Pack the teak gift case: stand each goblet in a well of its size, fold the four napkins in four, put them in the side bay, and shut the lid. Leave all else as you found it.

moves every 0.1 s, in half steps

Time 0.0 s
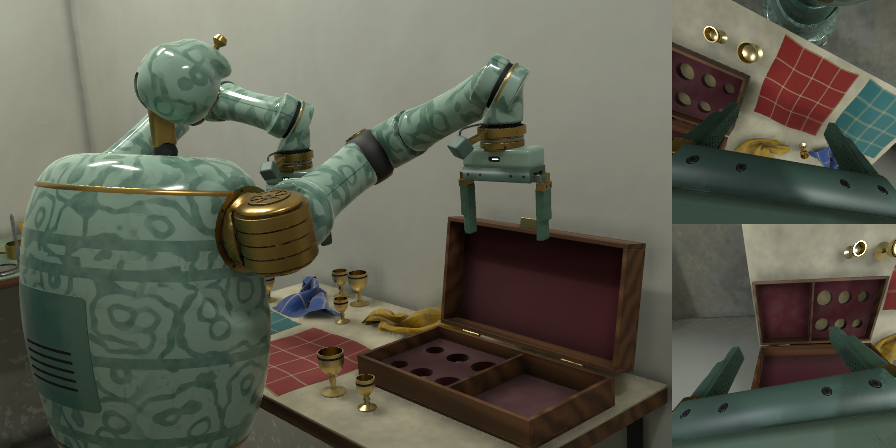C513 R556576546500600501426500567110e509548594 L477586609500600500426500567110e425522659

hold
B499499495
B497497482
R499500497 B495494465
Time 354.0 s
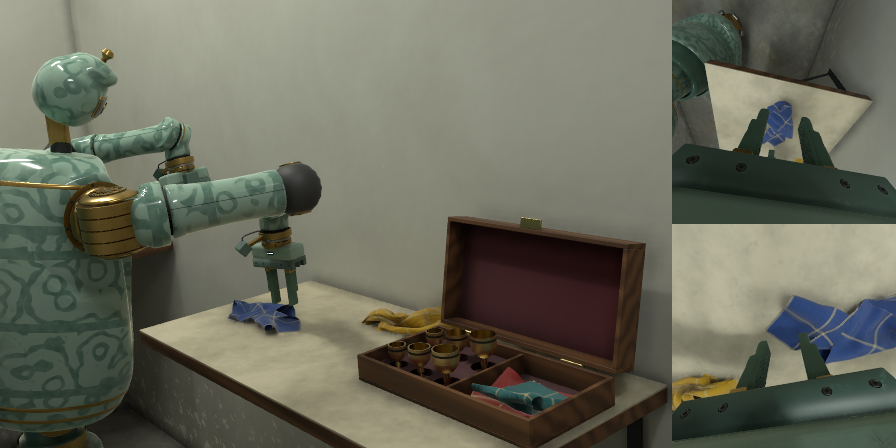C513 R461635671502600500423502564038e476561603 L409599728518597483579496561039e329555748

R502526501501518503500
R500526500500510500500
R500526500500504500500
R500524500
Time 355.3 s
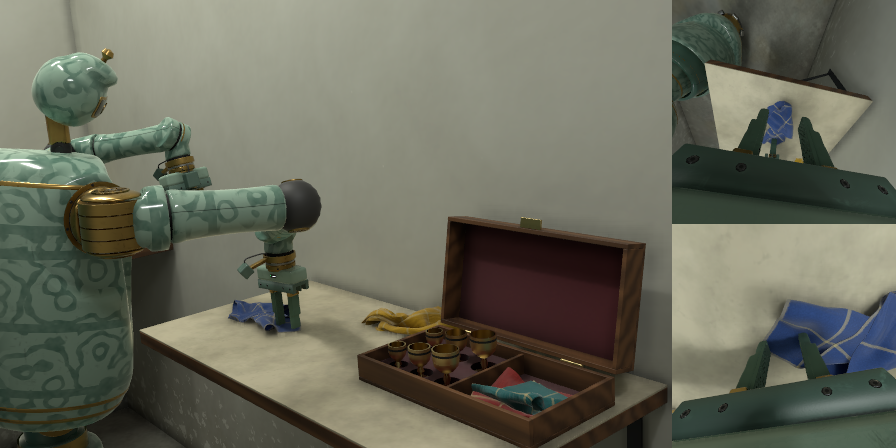C513 R461647671500600500430501571038e476568604 L409599728518597483579496561039e329555748

R499508497
R500510500
R500508500
hold
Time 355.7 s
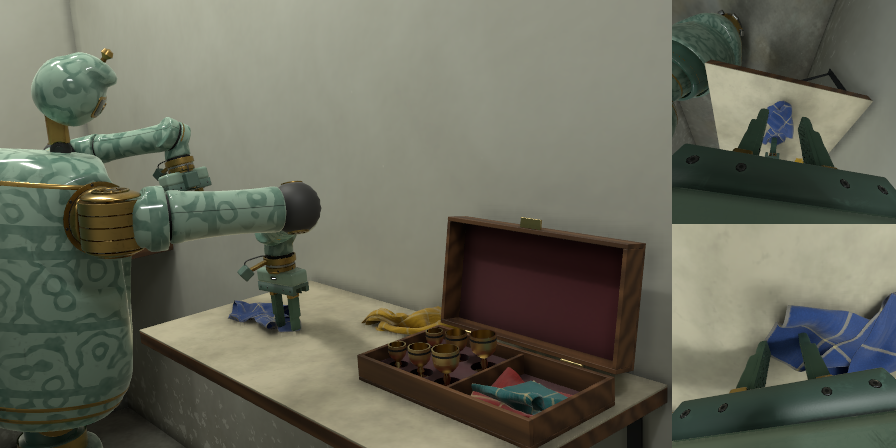C513 R461648671500600500430500571037e476569604 L409599728518597483579496561039e329554748

hold
L500500500
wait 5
R501504498500500500500
R500506500502500501500
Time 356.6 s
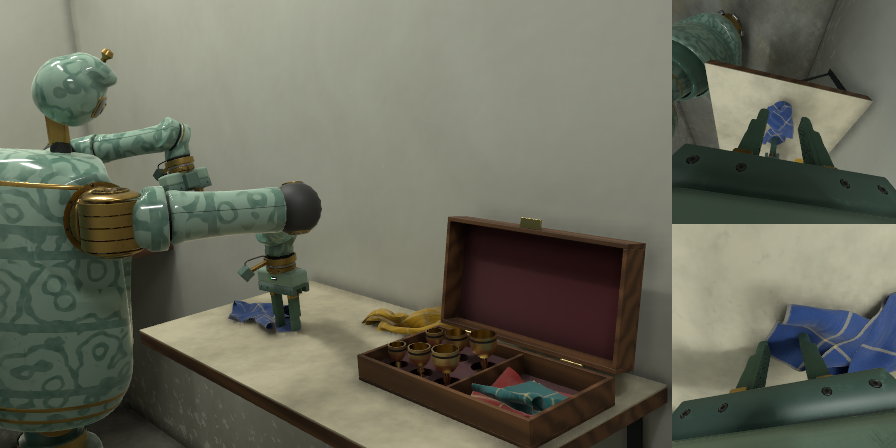C513 R461648671500600501430500571038e476570604 L409600728518597483579496561039e329555748

R498504499501500503500
R499504497
R500504500500500500500
R498506499
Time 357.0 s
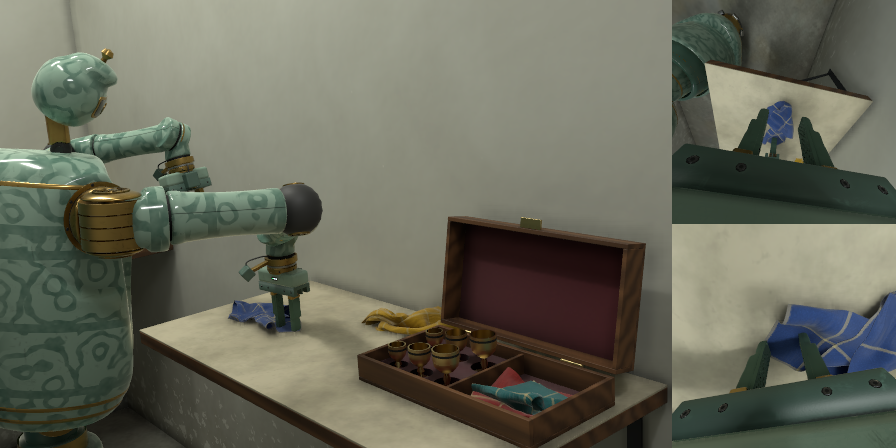C513 R461648671499600502430498571037e476570603 L409599728518597483579496561039e329555748

hold
hold
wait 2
R499504497500500500496
hold
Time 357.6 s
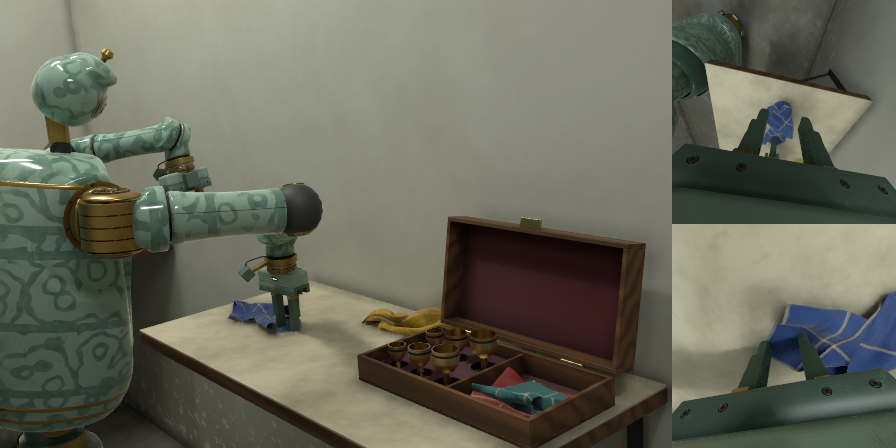C513 R461648671499600502430497571034e476570603 L409600728518597483579496561039e329555748

R501506498
hold
R499506497498500499496
hold
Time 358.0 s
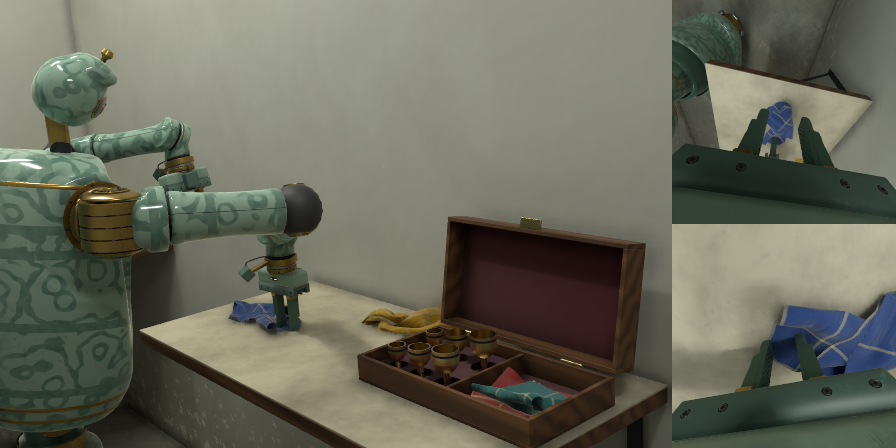C513 R461648671499600502430497571030e476570603 L409599728518597483579496561039e329555748

R501506498498500499496
hold
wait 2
R499506497500500500500
R499506497501500503500
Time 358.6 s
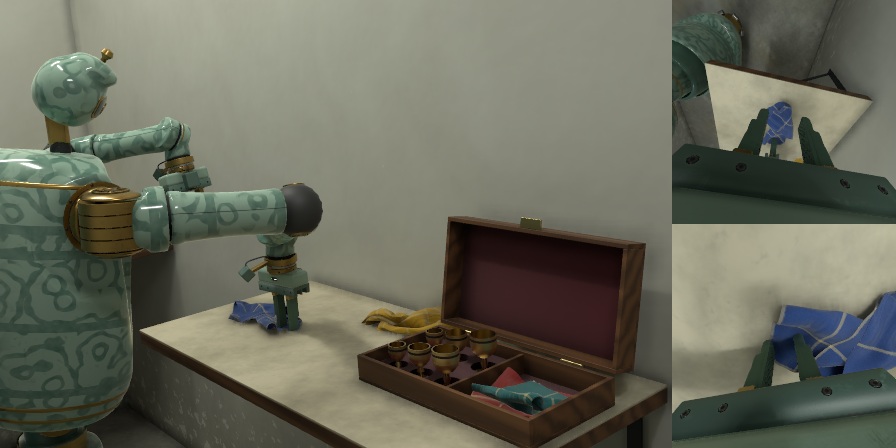C513 R461648671498600503430497571026e476570603 L409599728518597483579496561039e329555748

hold
hold
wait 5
R501504498
R501504498498500499496
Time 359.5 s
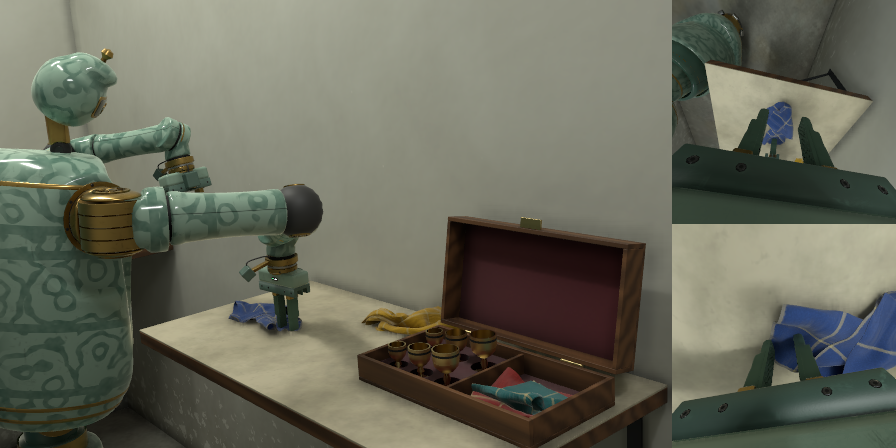C513 R461648671497600503430496571026e476570602 L409599728518597483579496561039e329555748

R501506498
hold
R499506497500500500500
R499506497500500500495
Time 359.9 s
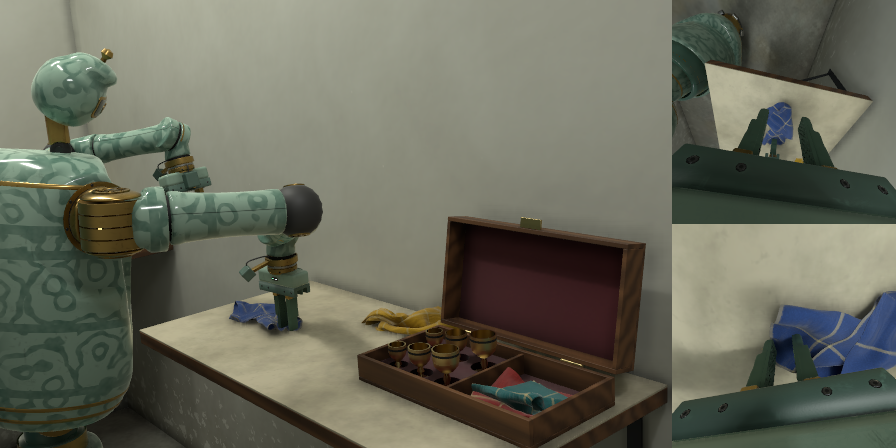C513 R461648671498600503430496571022e476570603 L409599728518597483579496561039e329555748

hold
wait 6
R502504496498500499496
hold
R499506497
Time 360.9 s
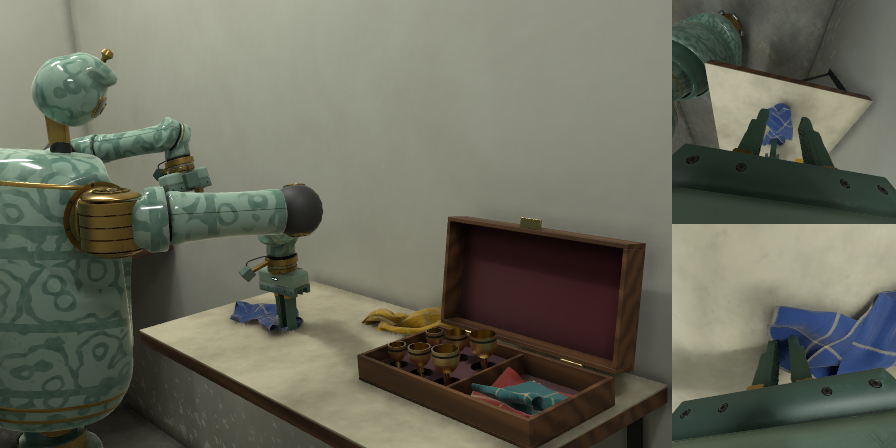C513 R461648671498600503430497571013e476570602 L409599728518597483579496561039e329555748

R499506497500500500500
R499506497500500500493
R499506497500500500493
R501506498497500501495
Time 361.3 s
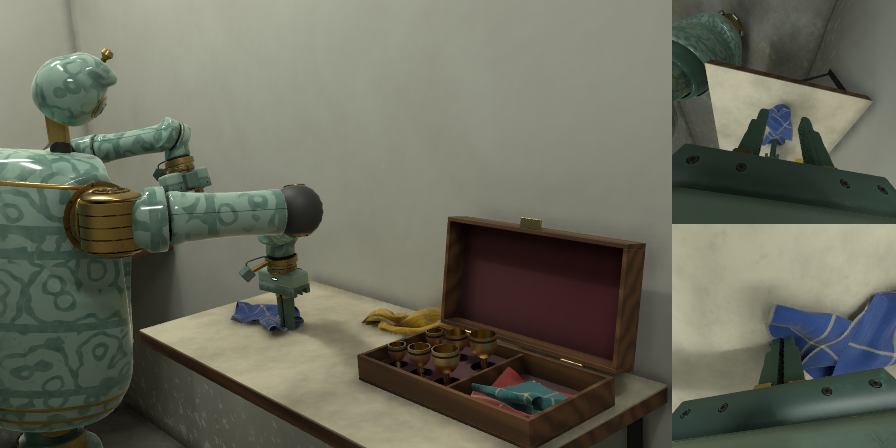C513 R461648671498600503430496571003e477570602 L409599728518597483579496561039e329555748

hold
hold
R499504497
hold
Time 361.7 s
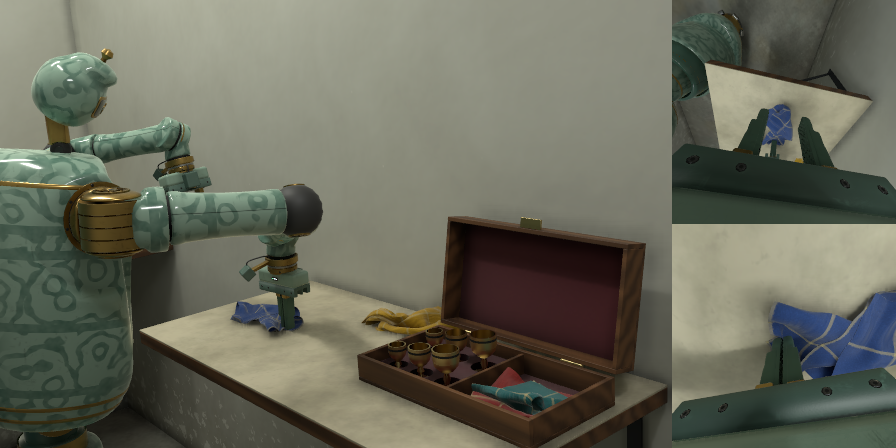C513 R461648671497600503430496571001e476570603 L409599728518597483579496561039e329555748

R501506498
hold
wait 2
R499500497 L500500500500500500504
R499494497 L501500498496500498515
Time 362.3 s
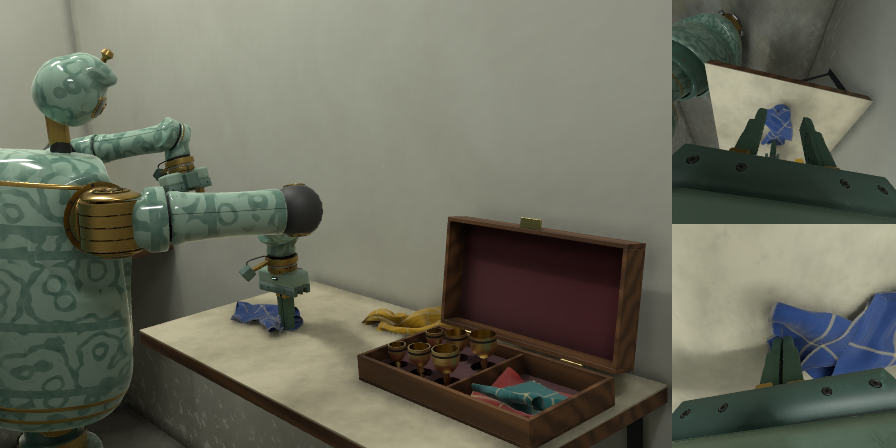C513 R461648671497600502430496571001e476570603 L409600728518597483579496561054e329555748

R501484498499500497500 L502502496493502496500
R500470500497500496500 L500502496488502496514
R498462499497500496500 L500504496485502494500
R496458498497498496500 L500506496485502494504
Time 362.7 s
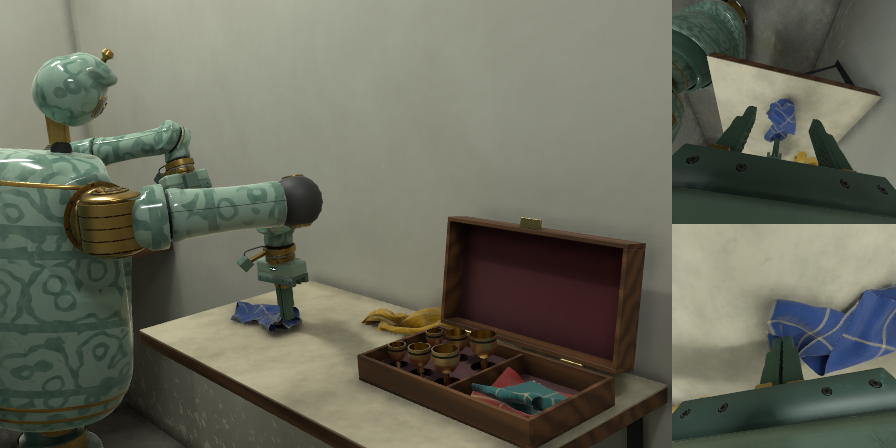C513 R461642671500600501429499571001e476566603 L410600727521594474580499560072e327556748

R494456499499498497500 L500504496489500495500
R493454501500498496500 L500502496491500495500
R490454502502496496500 L500502496496500495500
R488456501502496496500 L500504496497500496505
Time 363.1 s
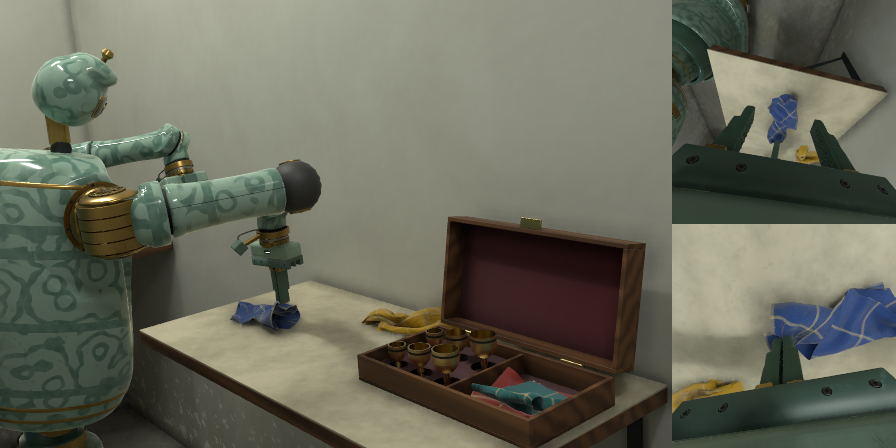C513 R460632671502600502428500569001e477560603 L410601726524592469580500560077e325558748

R488458501502496496500 L500504496496500498500
R488456501502496496500 L499502497495500497503
R487456503502496496500 L499502497
R488456501503496495500 L499502497497500496500
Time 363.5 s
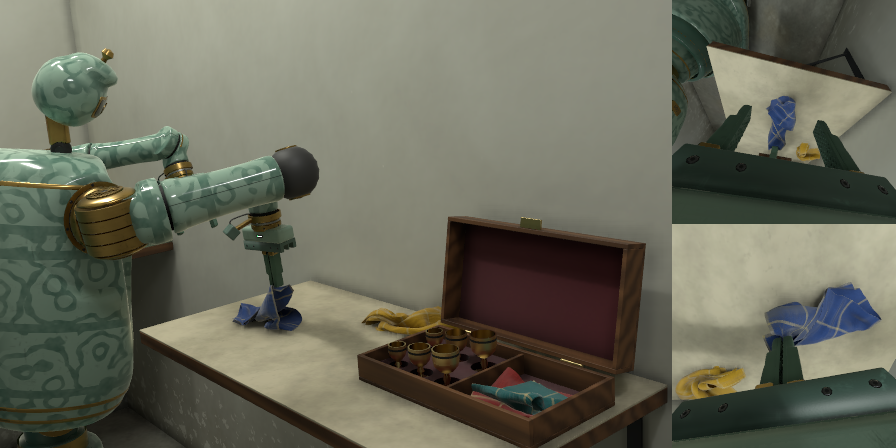C513 R457623672505600503426501567001e476553603 L410602726525591466580500560080e324559748

R488456501503496495500 L500502496497500496500
R488456501502496496500 L500502496495500497505
R488456501502496496500 L500502496495500497500
R488456501502496496500 L499504497
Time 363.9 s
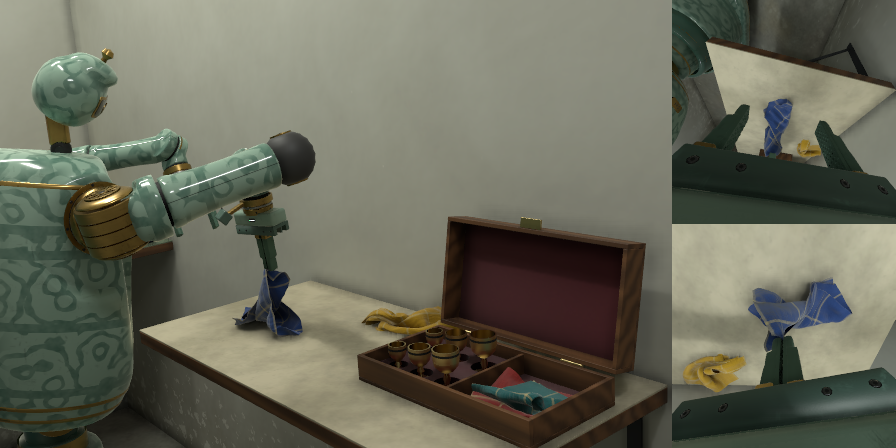C513 R455614672508599506424503565001e475547602 L410603725527589463580500560085e323560748

R487456503502496496500 L499502497497500496500
R488456501502496496500 L500502496496500495505
R488456501502496496500
R488456501502496496500 L499502497496500498500
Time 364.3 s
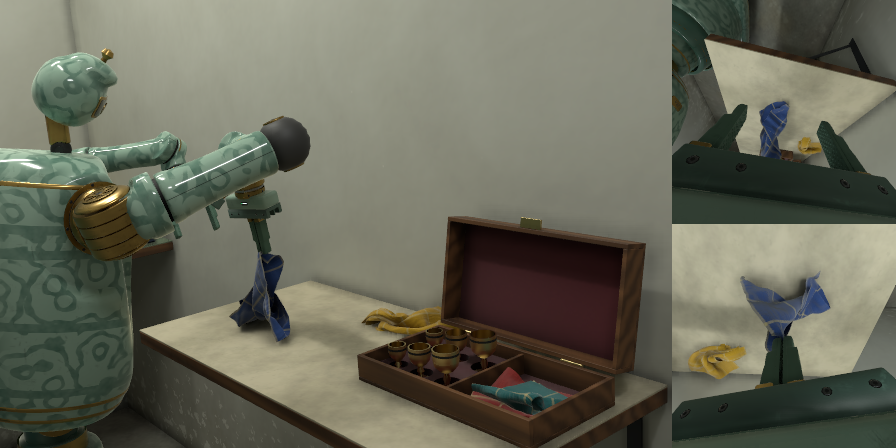C513 R453605672510599507422504563001e473541602 L410603725529587461580500560090e322561748

R487456503 L500502496495500497500
R488456501501498498500 L500504496496500495500
R488456501 L499504497497500496500
R487456500 L498504495496500498500
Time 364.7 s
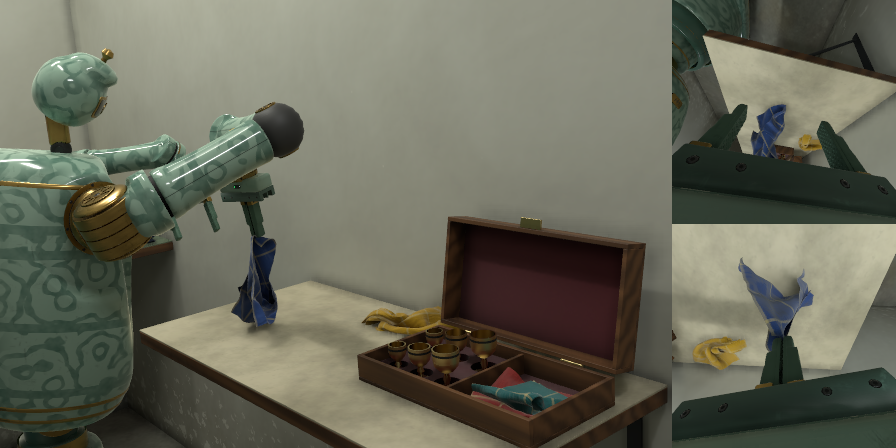C513 R450595673511599508421504561001e471534602 L410604724531585458580500560090e321562748

R487456500 L500502496495500497500
R488458501 L500502496496500495500
R487456503 L500504496496500495500
R486456502 L498504495495500497500
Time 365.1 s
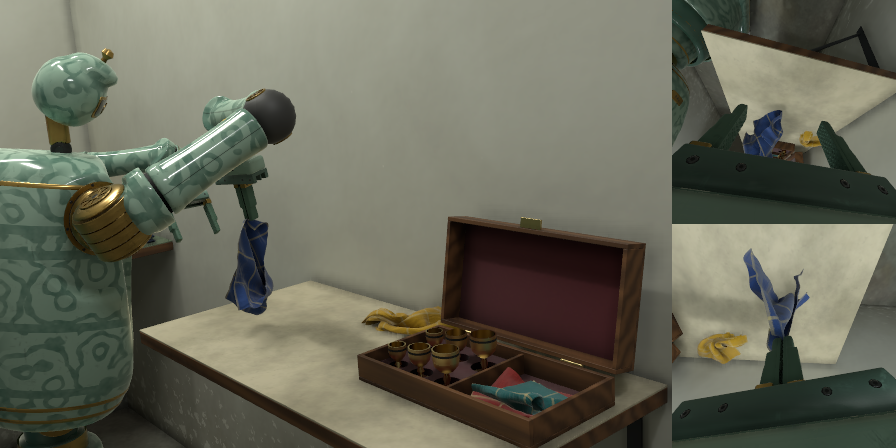C513 R448587673511599508421504561001e468528602 L411605723533583456580500560090e320563748

R487456500 L499504497495500497500
R488456501 L499502497497500496500
R488456501 L500504496497500496500
R487458500 L500504496495500497500
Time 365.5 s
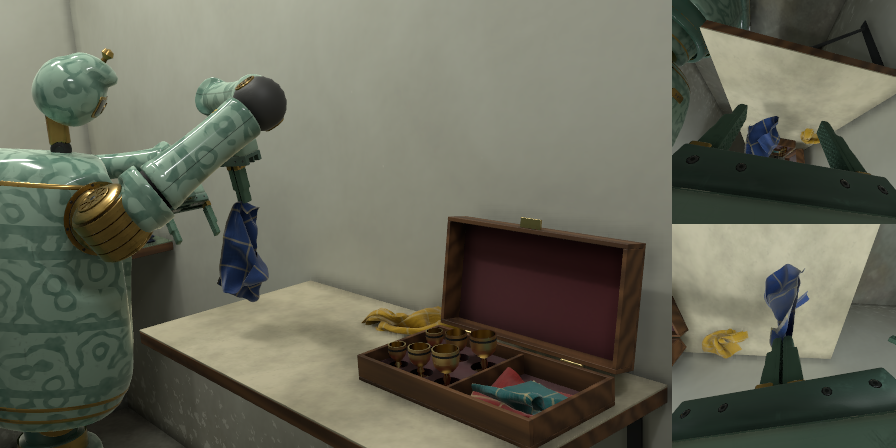C513 R445576674511599508421504561001e465523601 L410606722535581453580500560090e319564748

R488462501 L499502497495500497500
R491466500 L499502497497500496500
R494474499
R496484500 L499500497
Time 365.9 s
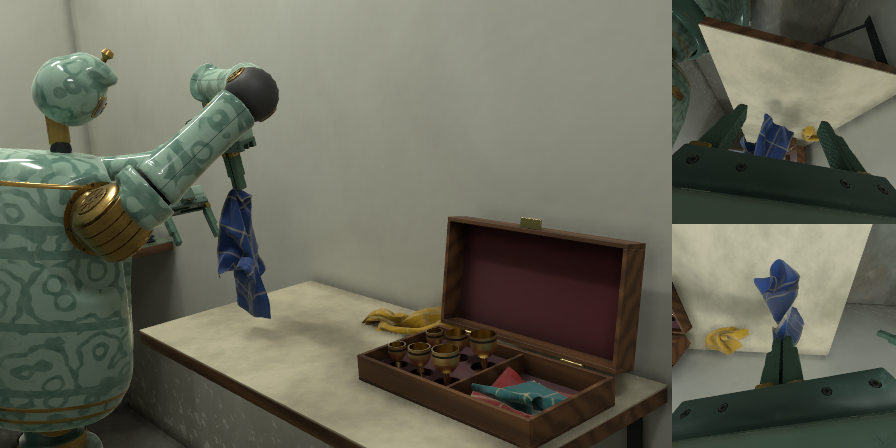C513 R443570674511599508421504561001e462519601 L410607722536579451580500560090e318564747

hold
R498498499
hold
hold
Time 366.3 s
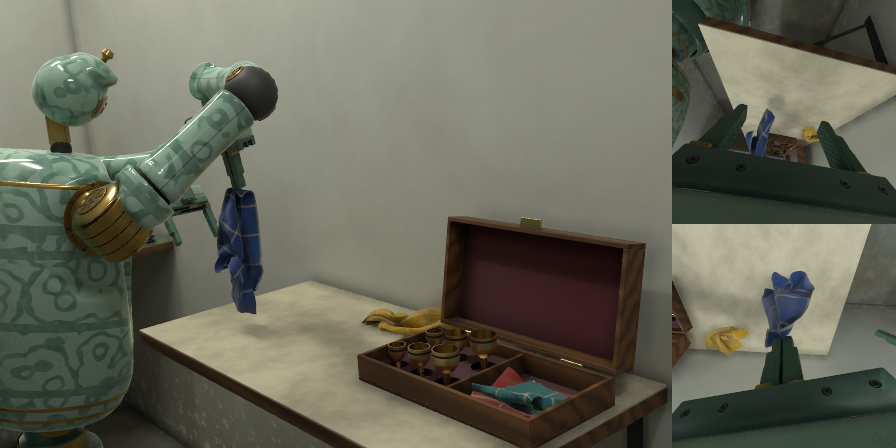C513 R443570674511599508421504561001e462518601 L410607722536579451580500560090e318565747

hold
hold
hold
R501500498
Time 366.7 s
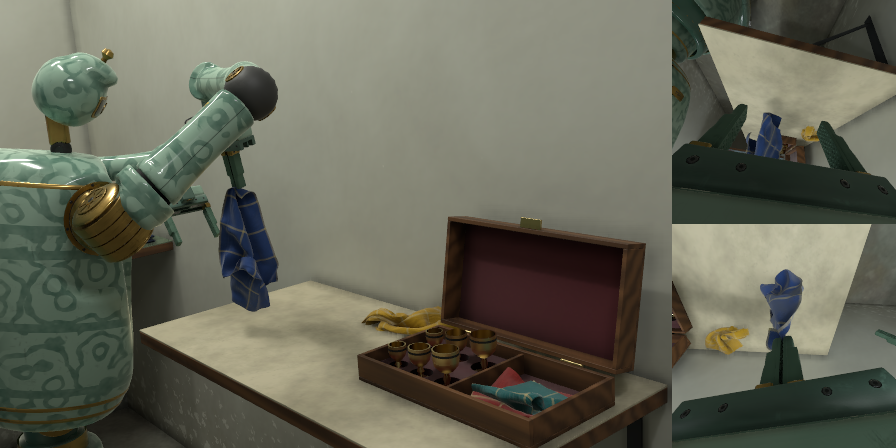C513 R443570674511599508421504561001e462518601 L410607722536579451580500560090e318564747

hold
hold
R498500499
hold
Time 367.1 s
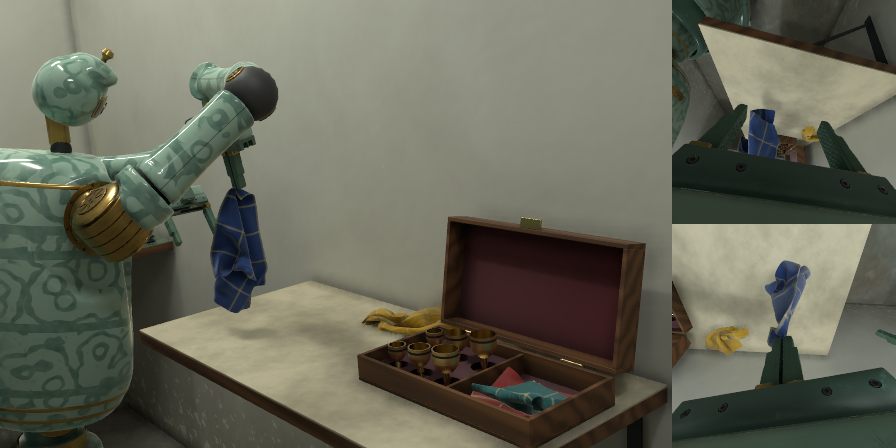C513 R443570674511599508421504561001e462518601 L410607722536579451580500560090e318564747

hold
hold
hold
hold
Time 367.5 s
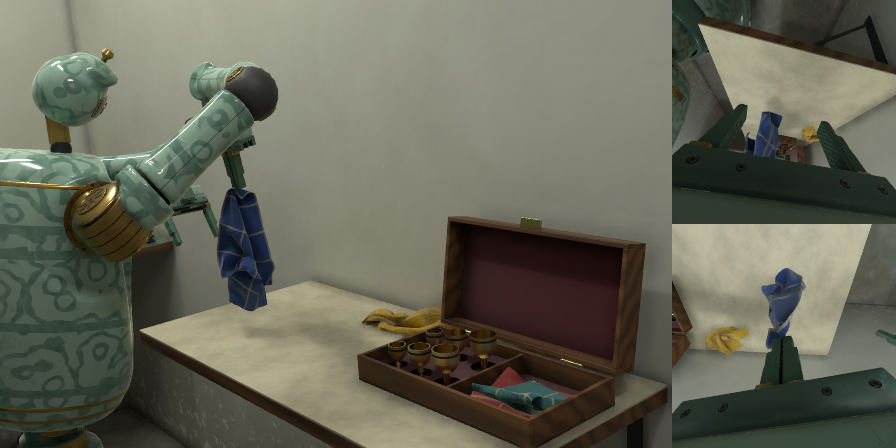C513 R443570674511599508421504561001e462518601 L410607722536579451580500560090e318564747

hold
hold
hold
hold
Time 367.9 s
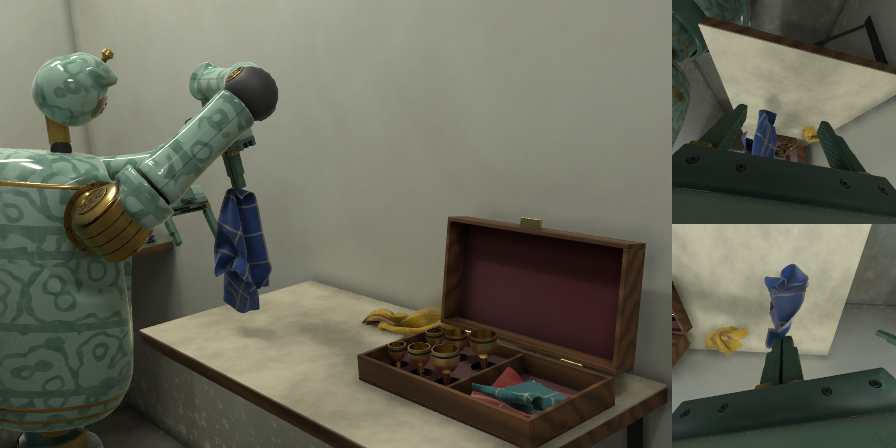C513 R443570674511599508421504561001e462518601 L410607722536579451580500560090e318564747

hold
hold
hold
hold
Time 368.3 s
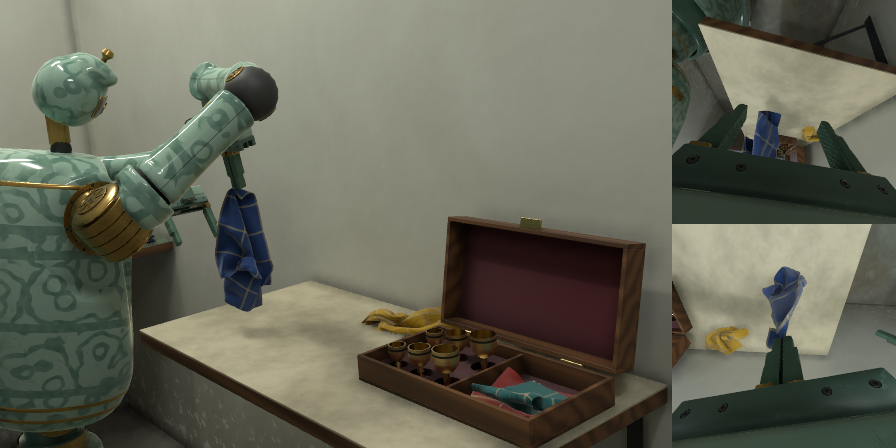C513 R443570674511599508421504561001e462518601 L410607722536579451580500560090e318564747

hold
hold
hold
hold
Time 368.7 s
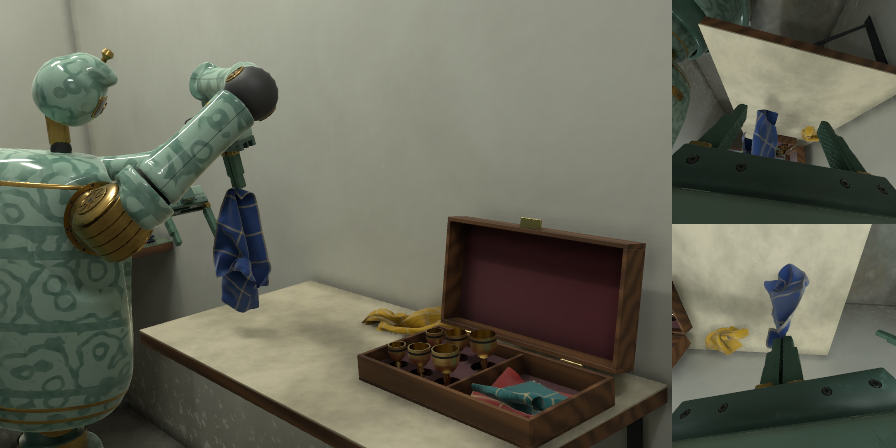C513 R443570674511599508421504561001e462518601 L410607722536579451580500560090e318564747

hold
hold
hold
hold
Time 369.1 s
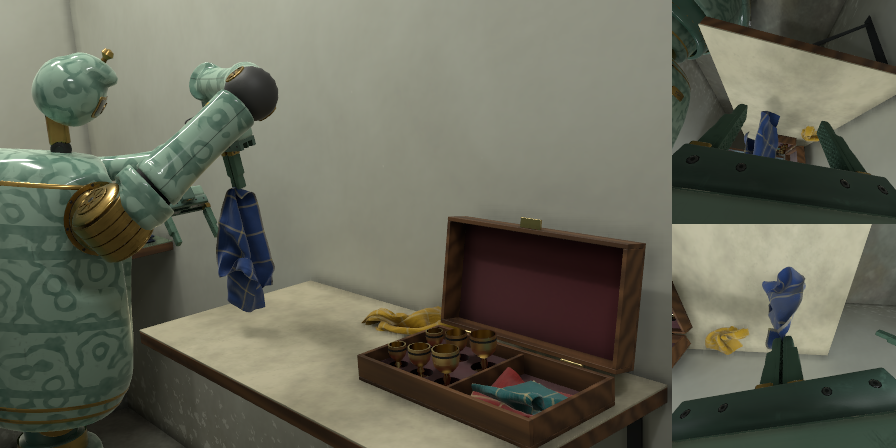C513 R443570674511599508421504561001e462518601 L410607722536579451580500560090e318564747

hold
hold
hold
hold
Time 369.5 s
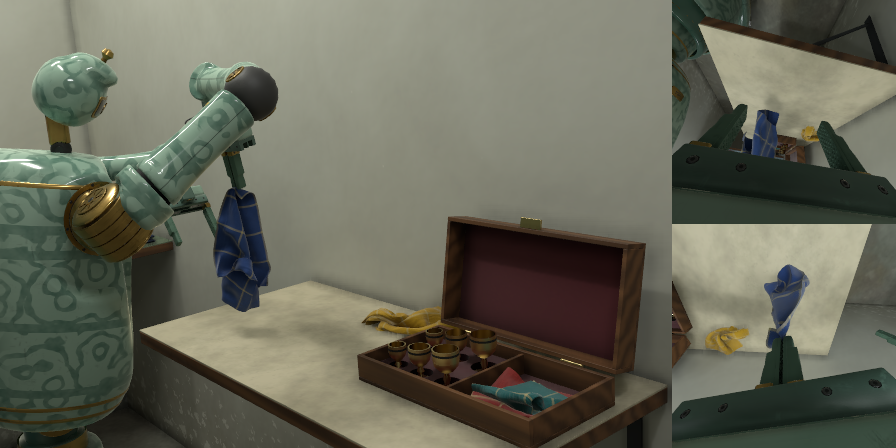C513 R443570674511599508421504561001e462518601 L410607722536579451580500560090e318564747

hold
hold
hold
hold
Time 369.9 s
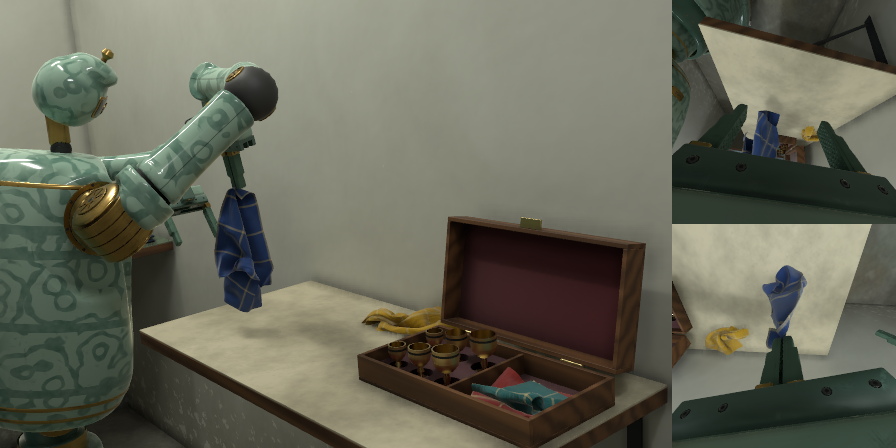C513 R443570674511599508421504561001e462518601 L410607722536579451580500560090e318564747

hold
hold
hold
hold
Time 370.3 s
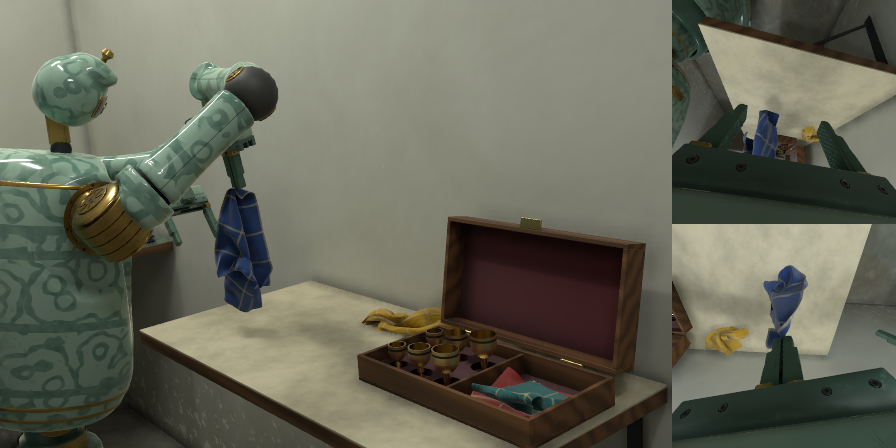C513 R443570674511599508421504561001e462518601 L410607722536579451580500560090e318564747

hold
hold
hold
hold
hold
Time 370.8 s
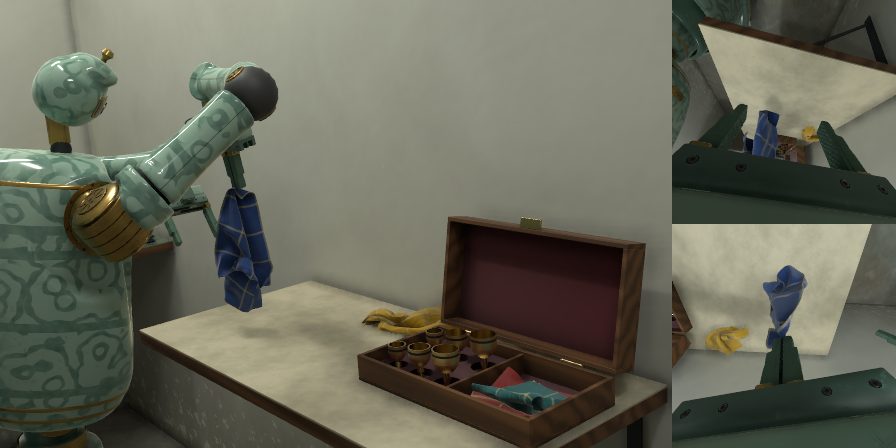C513 R443570674511599508421504561001e462518601 L410607722536579451580500560090e318564747

hold
hold
hold
hold
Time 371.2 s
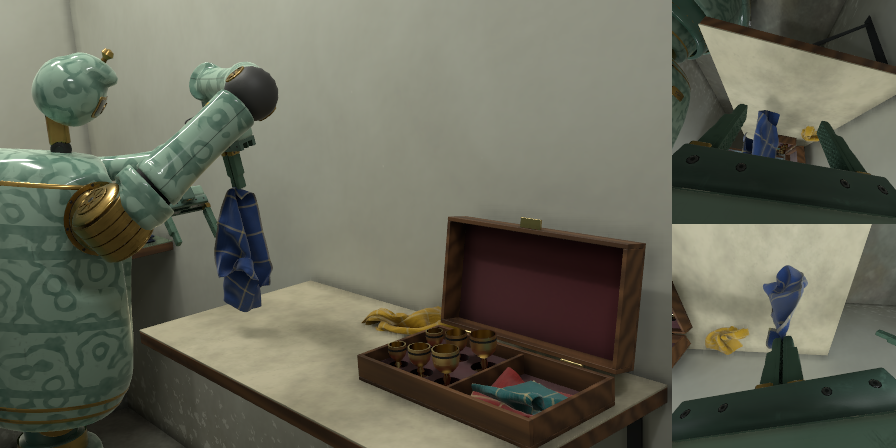C513 R443570674511599508421504561001e462518601 L410607722536579451580500560090e318564747

hold
hold
hold
hold
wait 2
